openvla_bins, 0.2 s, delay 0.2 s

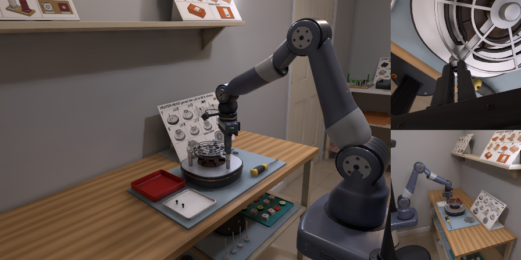R 127 76 1086, 4 95 32, -17 -31 94, 7. Base. Camera 571, -5 -95 -31

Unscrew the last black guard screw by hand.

128 128 128 124 41 100 0 128 128 128
